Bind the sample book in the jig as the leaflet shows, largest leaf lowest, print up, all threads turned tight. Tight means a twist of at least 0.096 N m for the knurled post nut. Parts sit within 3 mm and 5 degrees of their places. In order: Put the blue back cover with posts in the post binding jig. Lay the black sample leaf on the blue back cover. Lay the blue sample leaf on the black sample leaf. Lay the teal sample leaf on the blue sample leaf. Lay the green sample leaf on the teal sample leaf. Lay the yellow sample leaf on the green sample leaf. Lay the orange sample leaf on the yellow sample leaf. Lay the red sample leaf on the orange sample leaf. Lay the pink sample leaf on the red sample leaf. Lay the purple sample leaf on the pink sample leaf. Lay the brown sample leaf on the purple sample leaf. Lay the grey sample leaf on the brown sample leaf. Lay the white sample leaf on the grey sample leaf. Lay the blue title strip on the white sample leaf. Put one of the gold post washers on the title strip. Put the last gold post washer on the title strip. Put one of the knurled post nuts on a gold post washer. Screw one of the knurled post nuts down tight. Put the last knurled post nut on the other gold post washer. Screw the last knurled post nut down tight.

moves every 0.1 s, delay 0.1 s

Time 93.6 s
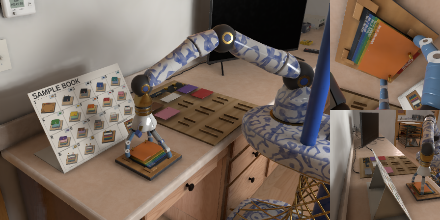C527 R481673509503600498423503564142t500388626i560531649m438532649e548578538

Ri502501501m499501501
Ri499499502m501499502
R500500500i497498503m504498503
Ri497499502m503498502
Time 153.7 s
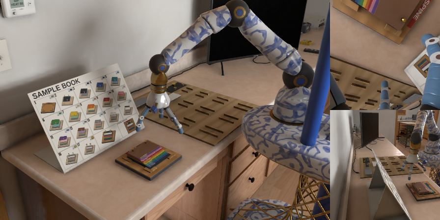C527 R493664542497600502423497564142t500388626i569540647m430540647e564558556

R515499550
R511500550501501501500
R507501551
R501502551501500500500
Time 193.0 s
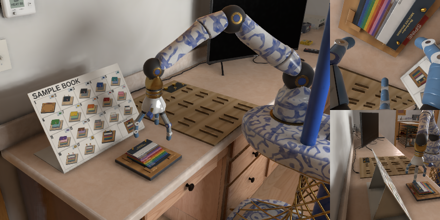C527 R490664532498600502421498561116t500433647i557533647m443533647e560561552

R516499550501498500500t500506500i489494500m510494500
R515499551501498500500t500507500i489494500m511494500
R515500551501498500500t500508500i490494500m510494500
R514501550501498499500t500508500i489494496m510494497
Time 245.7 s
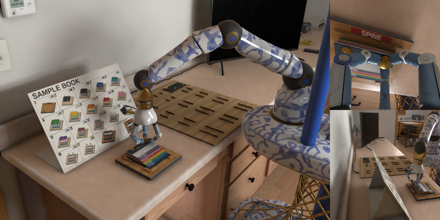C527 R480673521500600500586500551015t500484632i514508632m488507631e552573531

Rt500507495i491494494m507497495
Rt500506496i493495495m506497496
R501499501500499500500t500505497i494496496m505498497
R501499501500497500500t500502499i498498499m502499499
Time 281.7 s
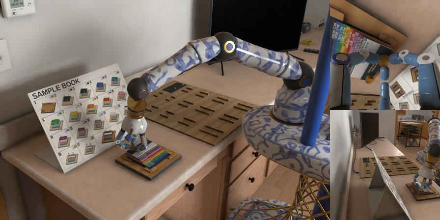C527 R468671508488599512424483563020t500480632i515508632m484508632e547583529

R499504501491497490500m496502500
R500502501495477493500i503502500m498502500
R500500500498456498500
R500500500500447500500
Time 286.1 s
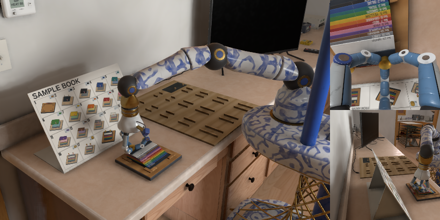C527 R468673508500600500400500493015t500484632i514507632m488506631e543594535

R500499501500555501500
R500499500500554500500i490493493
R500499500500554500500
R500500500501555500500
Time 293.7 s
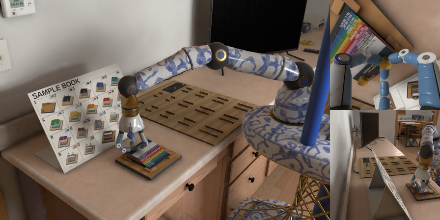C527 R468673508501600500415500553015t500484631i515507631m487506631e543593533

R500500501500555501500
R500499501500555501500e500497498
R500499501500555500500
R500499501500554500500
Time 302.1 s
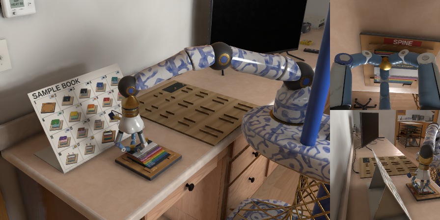C527 R468673508500600500590500543015t500485631i514507632m486507632e545591527

Rt500504497i492499495m508497495
Rt500503498i494499496m507498496
R501499500500497500500t500501500i497499499m503499499
R501499500500493500500t500499500i500499500m500499500
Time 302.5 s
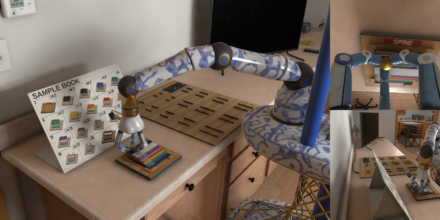C527 R468673508500600500590500543016t500485631i515508632m485507632e545591527

R500499500500484500500t500499500i501500500m499500500
R500499500500475500500t500498499m499501499
R500499500500463500500t500498499i502501499m499502499
R500499501500453500500t500497499i503501499m498503499
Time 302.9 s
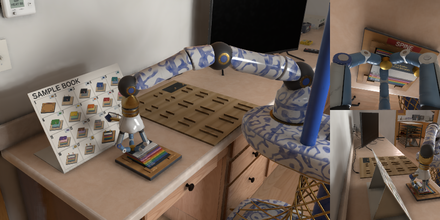C527 R468673508500600500567500574021t500482631i517509633m483508632e544591528

R499499501500449500500t500498500m498502499
R499499500500449499500m498502500
R500499500500449499500m499500500
R500500500499449500500
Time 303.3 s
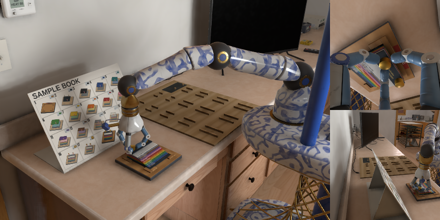C527 R468673508500600501506499600026t500480631i519510632m481510631e544592530

R500500500499448500500t500499501m500500501
R500500500500447499500i500501501
R500500500500447499500t500499501m500501501
R501500500500448500500t500499501
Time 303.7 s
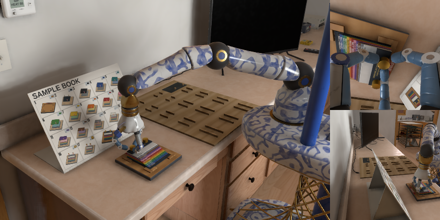C527 R468673508500600500427500568027t500479632i519511632m481510632e543593533

R501499500500448500500
R500499500500448500500
R499500500500448499500
R500500500500448499500e498506507
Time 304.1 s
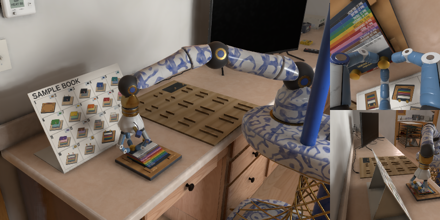C527 R468673508500600500400500496027t500479633i519511633m481511632e543593535

R500500500500449500500
R500500500500449500500
R500499500500448499500
R500499500500447499500
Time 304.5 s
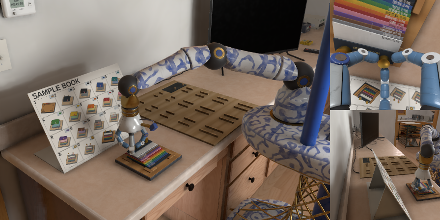C527 R468673508500600500425500434028t500479633i519511633m481511632e542594537

R501500500500448500500
R501500500500448500500
R500499500500448500500
R500500500500449499500
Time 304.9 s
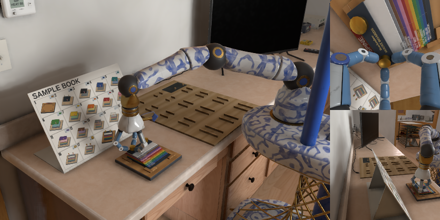C527 R468673508500600500494500400028t500479633i519511633m481511632e542595539

R500500500500448499500
R500500500500448500500
R500499500500448500500e499505507
R500500500500448500500
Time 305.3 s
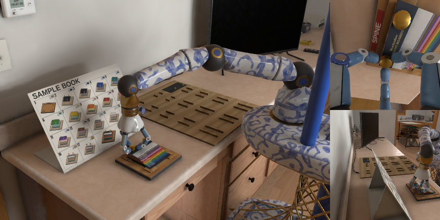C527 R468672508500600500573500432028t500479633i519511633m481511632e541597541

R500501500500448500500
R501499500500452500500
R500499500500471500500
R500500500500490500500
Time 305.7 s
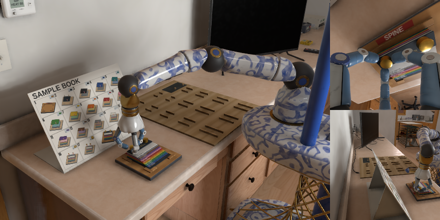C527 R468673508500600501599500488028t500479633i519511633m481511632e541598542

R500500500
hold
Rt500503500i497499500m502499500
R500500500500502500500t500505500i495497500m504498500
R500500500500504500500t500505500m504498500
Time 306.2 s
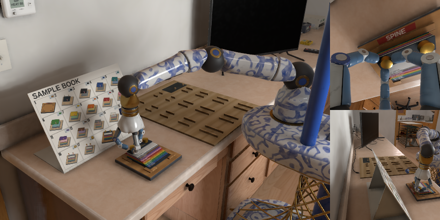C527 R468673508500600501600500490023t500481633i517510633m483510632e541599542

R501500500499508500500t500504500i500500499m504498500
R501500499499512500500t500504500i501501499m501500500
R500500500500520500500t500500499i497498498m502499499
R500500500501529500500t500502497i491496496m505497496
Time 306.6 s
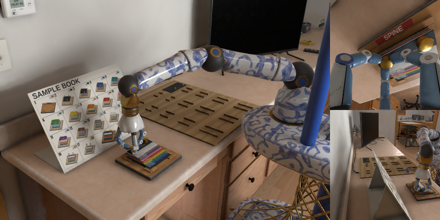C527 R468673508500600500597500476019t500485633i518510633m485509633e541598542

R500500500500541500500t500504496i488494494m509495494
R500500499500550500500t500506496i488495493m510494493
R500500499500554500500t500507496i488495493m511494493
R499499499500554500500i487495492m511494492
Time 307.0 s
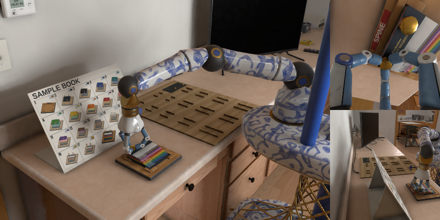C527 R468673508500600500562500422016t500485631i516507632m486508631e541597541

R499499499500555500500
R499499499500555501500e499499498
R499499500500555501500i486496493
R499500500500555500500i486497493m510493493
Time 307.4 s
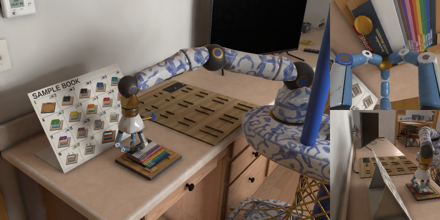C527 R468673508500600500485500401015t500485631i516506632m487508631e542596539

R499500499500555500500
R498500500500555500500
R498500500500555500500
R498500501500555501500
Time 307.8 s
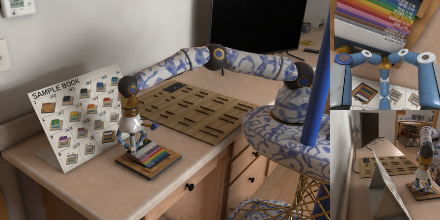C527 R468673508501600500417500444015t500485631i515506632m486507631e542595537

R499499501500555501500
R499500501500556500500
R499500502500556500500
R499500502500555500500
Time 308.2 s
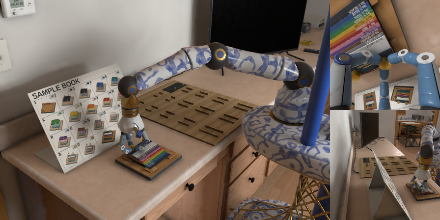C527 R468673508500600500406500534015t500484632i514506632m486506632e543593534

R499499502500555500500
R500499501501555500500
R500500501501556501500e501497497
R501499501500555501500
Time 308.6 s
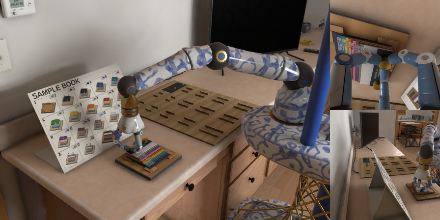C527 R468673508501600500452500588015t500485631i514507632m485506632e543592532

R501499502500555501500
R500499501501554500500
R500499501500555500500t500508495i489497493
R500499500500555501500m512495491
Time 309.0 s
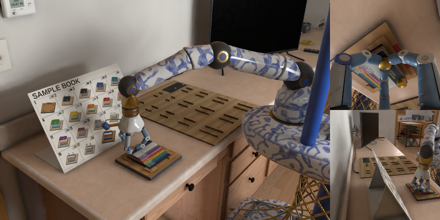C527 R468673508500600500532500595015t500485631i514507632m485506632e544591530

R500499500500555500500
R500499500500551500500
R500499500500532500500
hold
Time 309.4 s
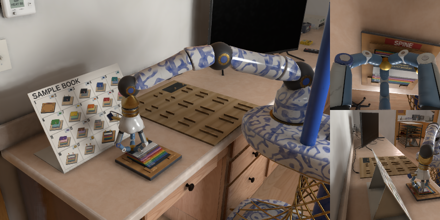C527 R468673508500600500590500543015t500486631i514507632m485507631e545591527

R501499500500501500500t500505497i490497495m511495493
Rt500504498i492498497m509496495
hold
R500500500t500503498i494499497m507497496
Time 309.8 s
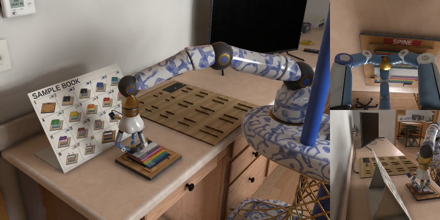C527 R468673508500600500591500542016t500485632i514508632m485507632e545591527

R500500500500497500500t500501499i498499499m503499499
R500499500500493500500t500500499i500500499m500500499
R500499500500485500500t500499500i501500500m499500500
R500499500500475500500t500498499i501501499m499501499
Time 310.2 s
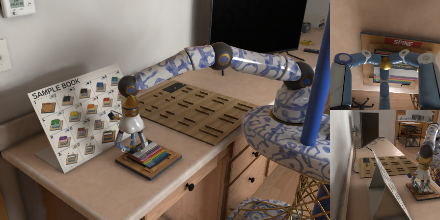C527 R468673508500600500587500549018t500484632i515508633m484507632e545591527

R500499500500462500500t500498499i502501499m499502499
R500499500500453500500t500497499i503501499m498502499
R500499501500449500500
R500499501500448500500t500498501
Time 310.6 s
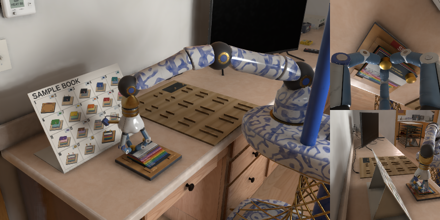C527 R468673508500600500544500590024t500481631i518509632m482509632e544591528

R500499500500448499500i501501500
R499499500500447499500t500499501i500501501m500501501e498505509
R500500500499449500500t500499501
R500500500499449500500m500501501
